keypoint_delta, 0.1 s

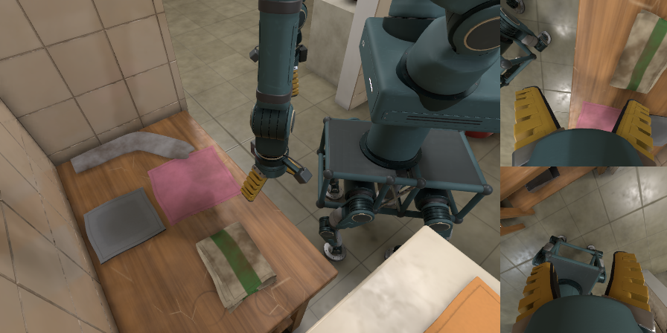R 83 497 740, 0 100 0, -33 0 94, 71. L 31 551 420, 0 100 0, -82 0 -57, 87. Camera 1231, -2 76 65, 100 3 0

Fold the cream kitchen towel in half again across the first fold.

done
